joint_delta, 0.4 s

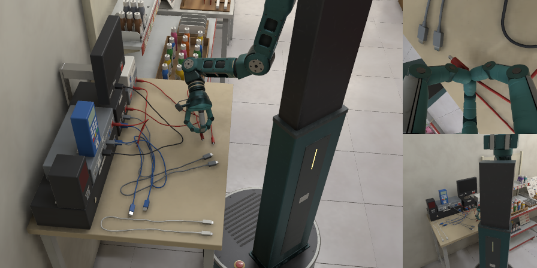R joints -35 2 73 56 -112 62, 169 230 38, -40 16 -90, 83 -35 -43, 0, tips 0 -7 133, 8 4 138, -8 4 138. Torso joints 839. Base. Camera -850 950 1220, 59 -42 -69, -57 -82 1

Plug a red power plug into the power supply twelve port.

R542475572520516559506t500509493i478487479m522487479 B500500500
